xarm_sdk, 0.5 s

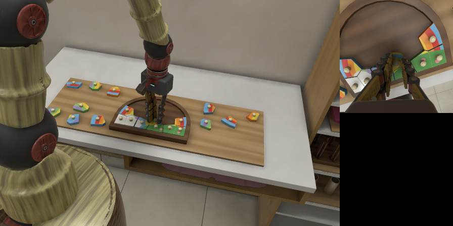R 494 -55 54, 0 0 -100, -11 -99 0, 18. Base. Camera -235 -397 792, 69 28 -67, 42 -91 5
arm.set_servo_cartesian([494.1, -54.7, 53.9, 179.8, 0.2, -6.4])
arm.set_gripper_position(117)
base.move(0.0, 0.0, 0.0)

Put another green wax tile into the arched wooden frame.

arm.set_servo_cartesian([485.9, -30.1, 82.9, 179.8, 0.2, -6.6])
arm.set_gripper_position(175)
base.move(0.0, -0.2, 0.0)
